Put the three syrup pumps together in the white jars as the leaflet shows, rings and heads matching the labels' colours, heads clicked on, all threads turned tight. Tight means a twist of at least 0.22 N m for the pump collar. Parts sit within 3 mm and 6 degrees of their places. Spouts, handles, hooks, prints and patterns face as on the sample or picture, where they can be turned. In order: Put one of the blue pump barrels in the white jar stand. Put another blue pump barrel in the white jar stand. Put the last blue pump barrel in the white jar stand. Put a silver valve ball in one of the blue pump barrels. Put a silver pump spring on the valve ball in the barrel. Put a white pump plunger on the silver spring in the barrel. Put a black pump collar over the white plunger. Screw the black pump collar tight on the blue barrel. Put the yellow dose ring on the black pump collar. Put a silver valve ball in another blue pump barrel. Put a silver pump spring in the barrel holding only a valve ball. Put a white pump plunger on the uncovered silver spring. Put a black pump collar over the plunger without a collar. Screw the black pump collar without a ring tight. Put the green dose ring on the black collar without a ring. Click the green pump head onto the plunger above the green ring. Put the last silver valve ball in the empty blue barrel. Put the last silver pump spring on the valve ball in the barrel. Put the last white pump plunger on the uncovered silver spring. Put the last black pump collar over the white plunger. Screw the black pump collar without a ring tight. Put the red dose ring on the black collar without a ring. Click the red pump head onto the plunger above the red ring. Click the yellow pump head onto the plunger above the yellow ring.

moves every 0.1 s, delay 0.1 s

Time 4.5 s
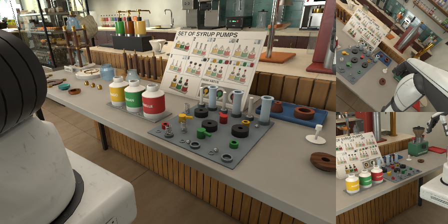C524 R556515327500600500559500581136t521485675i530648677m506649678r482650673l460647646e440428311

hold
B500504500
B499513500
B498526500
B497538500
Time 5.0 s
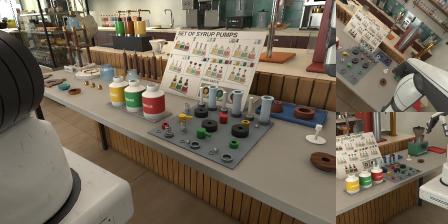C524 R553515329499600500559500581136t521485675i530648677m506649678r482650673l460647646e439428312

B497548500
R498499501 B497555499
B496560499
B496563500
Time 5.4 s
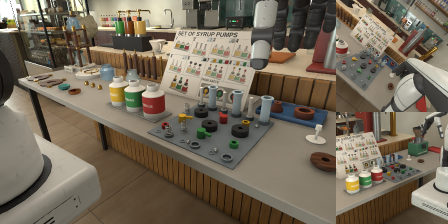C524 R534515341499600500559500580136t521485675i530648677m506649678r482650673l460647646e422428323

B496562500
B496559499
B497552499
B498543500
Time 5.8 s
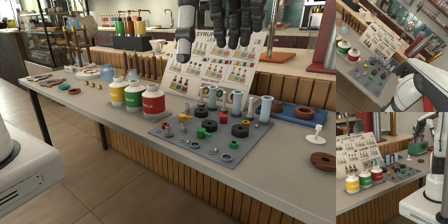C524 R511515355500600500560500580136t521485675i530648677m506649678r482650673l460647646e399428337

B498532500
B498520500
B499509500
hold
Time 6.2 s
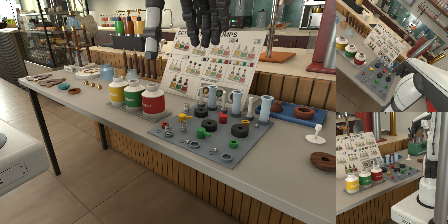C524 R501515362500600500560500580136t521485675i530648677m506649678r482650673l460647646e386428346

hold
hold
hold
hold
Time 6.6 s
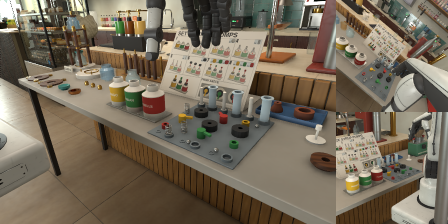C524 R501515362500600500560500580136t521485675i530648677m506649678r482650673l460647646e386428346

Rr500498500
Ri502500500m501500500r500472500l501489505
Ri503500500m502500500r501427480l505450508
Ri503500500m503500500r503415438l510415480
Rr503446427l509426438
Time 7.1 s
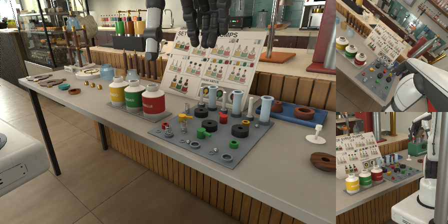C524 R501515362500600500560500580136t521485675i532648677m507649678r482611670l462627654e386428346

Rr502484453l506467436
Rl501496466
Rr501500497l500503491
R500499501t500502501i500494501m500497500r500501494l500501495
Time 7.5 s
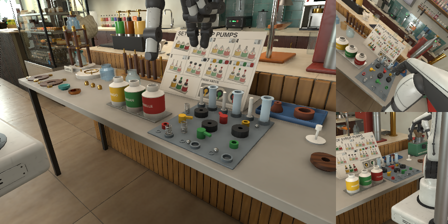C524 R501515362500600500560500580136t521484675i533648677m509649678r486556600l470555589e386428346

R502497507t500508501i500489501m500492500l500501496
R505495514t500513501i500486500m500488500
R511499526t500513501i500489500m500488500
R516506537i500489500m500488500
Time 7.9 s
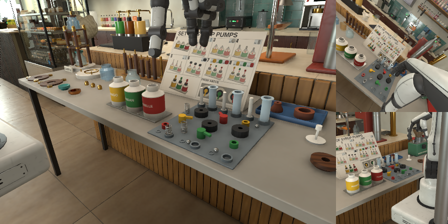C524 R502514365500600500560500580126t521491676i533636678m509641678r486557594l470556585e387428346

R520512543i500488500m500488500
R520515544i501489500m500488500
R520516545t500502498i501488500m500488500
R519517544t500508499i500488500m500488500
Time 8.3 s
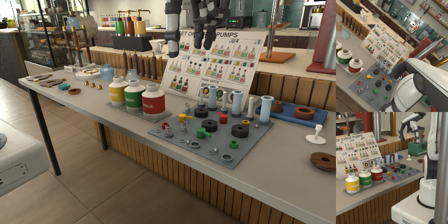C524 R510518383499600499559502580101t522500677i533621678m509625678r486557594l470556584e395428346

R519519543t500511500i500488500m500488500
R519521544t500512500i500488500m500488500
R520521544t500512500i500495500m500488500
R519522542t500512500i500495500m500495500
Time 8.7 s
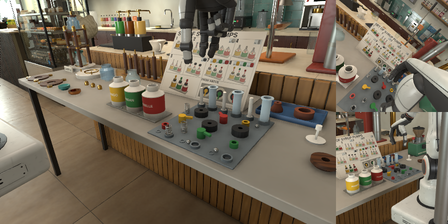C524 R518527402498600499559502580074t522512677i534605678m509609678r486557594l470556584e407431351

R518523541t500512500m500496500
R518525541t500511500
R518526540t500504499i500497499m500497499
R518528539t501518497i499490498m500489497r500500497l500500497
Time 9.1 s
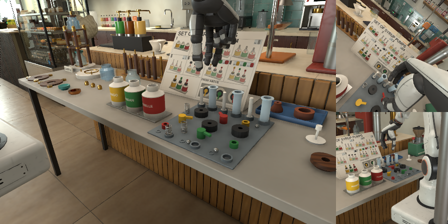C524 R525537421498600499559502580053t522527677i534601678m509602678r486557594l470556584e420436358

R515529534t500503500i500501500m501500500r501500500l500499500
R512530528t500509499i499498500m500497500r500500499l501500500
R508525518t499495501i500506501m500505501r500500502l501500502
R504518509t499496501m500503501l500500501
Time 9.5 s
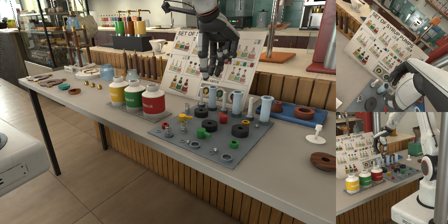C524 R531549435498600499559502581039t522536676i534597677m509597677r486557593l470555583e432443367

R501509502r500500501
hold
hold
R500498500
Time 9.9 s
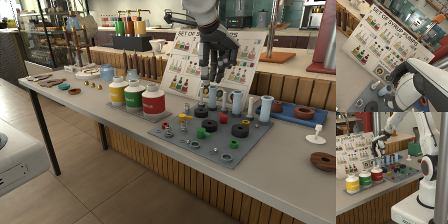C524 R533556439499600500559501580047t521532677i533601678m509600678r486557594l469555585e434445369

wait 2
R499499499
hold
R499498499
R499498498
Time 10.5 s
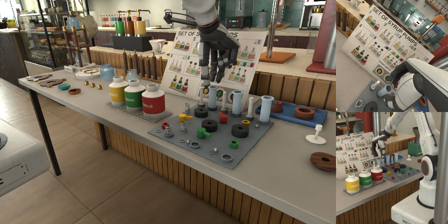C524 R533555439500600500560500580047t521532677i533601678m509600678r486557594l469555585e434445369

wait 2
R499499500
hold
R500502500
R502507501500500499500
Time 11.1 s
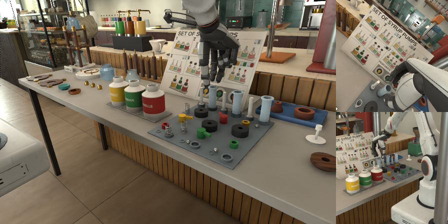C524 R533555438500600500560500580047t521532677i533601678m509600678r486557594l469555585e434445368

R503512502
R503515502
R502515501
R501513501
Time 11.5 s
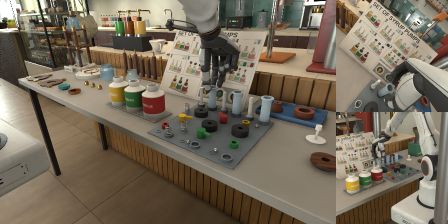C524 R535561439500600500559500580047t521532677i533601678m509600678r486557594l469555585e436448370

R500508500
R499504499
hold
hold
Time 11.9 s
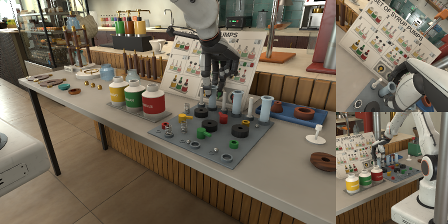C524 R535565439500600500559500580047t521532677i533601678m509600678r486557594l469555585e438449371

Rt500506500i500496500m500495500
hold
Rt500505500i500496500m500495500
Rt500504500i500496500m500495500
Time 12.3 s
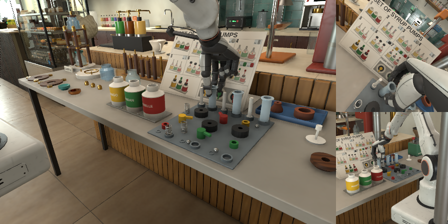C524 R535565439500600500560500580038t521537677i533597678m509596678r486557594l469555585e438449370

Rt500504500i500496500m500495500
Rt500504500i500495500m500495500
Rt500504500i500496500m500495500
Rt500504500i500495500m500495500
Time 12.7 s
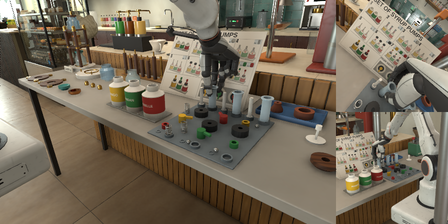C524 R535565439500600500560500580029t521541677i533593678m509591678r486557594l469555585e438449371

Rt500504500i500495500m500494500
Rt500504500i500495500m500494500
Rt500499500i500495500m500500499
Rt500504499i500499500m500498499r500500499
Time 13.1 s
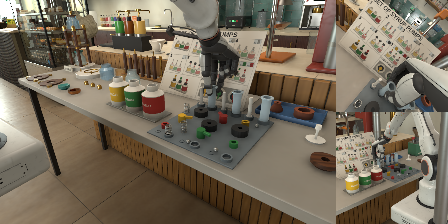C524 R535565439500600500560500580020t522544677i534587678m509585679r486557594l469555585e438449370

Rt501511497i499498499m500495498r500501496l501501497
Rt501513497i499497499m500494498r500500496l501501496
R499495499i499496498r500500496
R499487499t500510497i499495498m499494497r500500496l501501496
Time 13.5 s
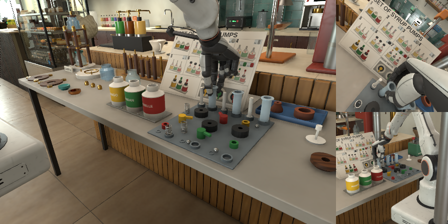C524 R535565439500600500560500580018t522546676i533587678m509585678r486557590l470556581e438449371

R499479499500500501500r500500496
R498475499r500501496l501501497
R496469500t500509498r500501496l500501497
R493459502500502500500
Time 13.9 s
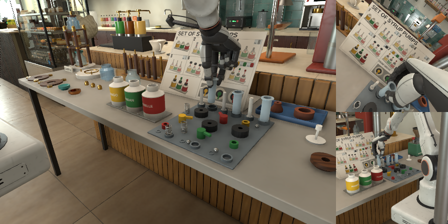C524 R534556439500600500560500580018t522546676i533587678m508585678r486558586l470557577e436447369

R487454505500504500500t500511497i500494498r499501496l500501497
R479455507500505500500t500512496m500493497l500501497
R471459509499507500500t500514496i499493498m500492497r499501497
R465463511499509500500r500502498l500501498
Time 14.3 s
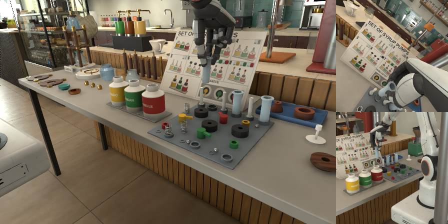C524 R528537441500600501565499576017t522547676i534586678m509585678r486559581l469559573e426440366

R460470514499509501500
R457477515500510501500r500502499
R454483516500511500500
R452487516499511500500
